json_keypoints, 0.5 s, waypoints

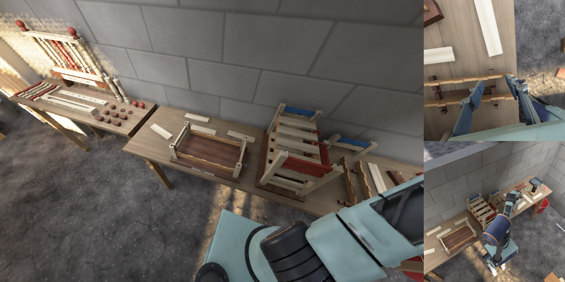R 360 -463 79, 0 -1 -100, -98 -17 0, 60. Base. Camera -11 161 713, 57 21 -80, 35 -94 0
{"arm": {"points": [359.8, -462.6, 198.7, 399.7, -456.5, 78.9, 320.9, -470.4, 78.6]}, "base": [0.0, 0.0, 0.000]}

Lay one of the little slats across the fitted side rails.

{"arm": {"points": [359.9, -462.4, 198.8, 399.9, -456.3, 78.9, 321.0, -470.2, 78.7]}, "base": [1.2, -76.6, -0.002]}
